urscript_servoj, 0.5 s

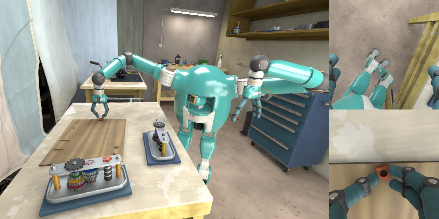R joints 110 128 -108 104 103 -67 -124, 315 -594 41, 1 0 -100, -49 87 0, 14, tips 0 -16 145, 12 15 147, -12 15 147. L joints 114 89 -57 131 -63 99 26, 358 231 218, 0 0 -100, 69 -73 0, 126, tips 0 75 145, 12 -74 147, -12 -74 147. Torso joints 388. Base. Camera 1170 75 503, -90 -26 -36, -30 95 7
servoj([1.9161, 2.2302, -1.8934, 1.8236, 1.7954, -1.1661, -2.1659]) # right
rq_move(227) # right
set_thumb([0.000, -0.016, 0.145]) # right
set_index([0.012, 0.015, 0.147]) # right
set_middle([-0.012, 0.015, 0.147]) # right
servoj([1.9981, 1.5552, -0.9978, 2.2868, -1.0914, 1.7355, 0.4555]) # left
rq_move(0) # left
set_thumb([0.000, 0.075, 0.145]) # left
set_index([0.012, -0.074, 0.147]) # left
set_middle([-0.012, -0.074, 0.147]) # left
set_torso([0.388])
set_base([0.000, 0.000, 0.0000])

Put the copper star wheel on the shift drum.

servoj([1.9025, 2.2108, -1.9208, 1.8183, 1.7949, -1.1227, -2.1637]) # right
rq_move(229) # right
set_thumb([0.000, -0.014, 0.146]) # right
servoj([1.9985, 1.5534, -0.9980, 2.2860, -1.0916, 1.7361, 0.4564]) # left
